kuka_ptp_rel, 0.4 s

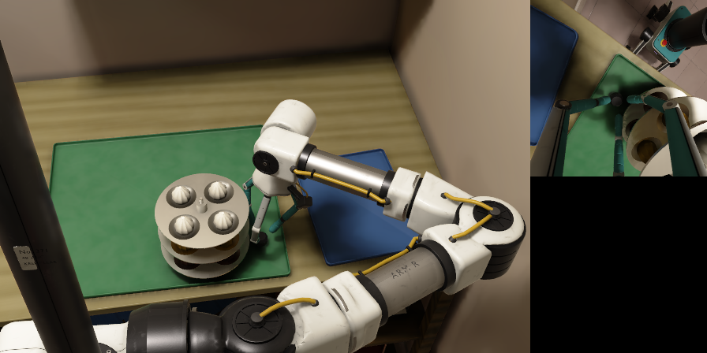R joints 85 69 -85 130 91 -81 -35, 467 -243 56, -2 17 -98, -9 98 17, 37, tips 0 -25 199, 22 12 200, -21 12 200. Torso joints 293. Base. Camera -328 -182 1164, 64 -6 -76, -8 -100 1

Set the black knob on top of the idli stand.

PTP_REL {A1 -2.93, A2 -0.53, A3 -1.39, A4 -0.82, A5 -3.41, A6 2.50, A7 -0.31}
GRIP(36.9)
